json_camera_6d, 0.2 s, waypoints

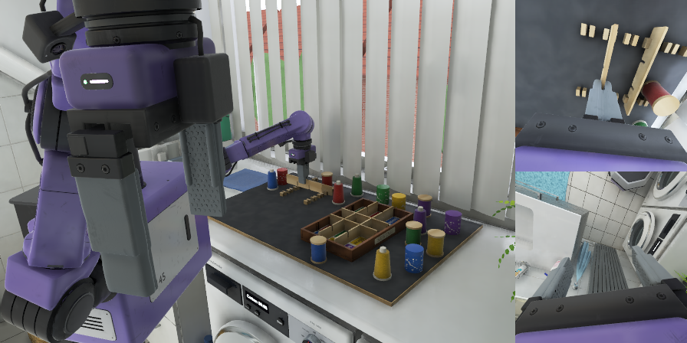R -57 40 285, 7 94 33, 32 -34 89, 94. L 167 30 1514, 7 94 33, 74 -28 61, 3. Base. Camera 622, -7 -94 -33
{"right": {"position": [-0.057, 0.040, 0.285], "rotation": [-0.946, -0.040, 0.321, 0.316, -0.338, 0.887], "gripper": 0.094}, "left": {"position": [0.167, 0.030, 1.514], "rotation": [-0.668, -0.200, 0.716, 0.740, -0.276, 0.614], "gripper": 0.003}, "base": [0.000, 0.000, 0.000]}

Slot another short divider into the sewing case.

{"right": {"position": [-0.056, 0.040, 0.285], "rotation": [-0.946, -0.041, 0.321, 0.316, -0.338, 0.887], "gripper": 0.094}, "left": {"position": [0.201, 0.018, 1.464], "rotation": [-0.662, -0.202, 0.722, 0.746, -0.274, 0.607], "gripper": 0.000}, "base": [0.000, 0.000, 0.000]}
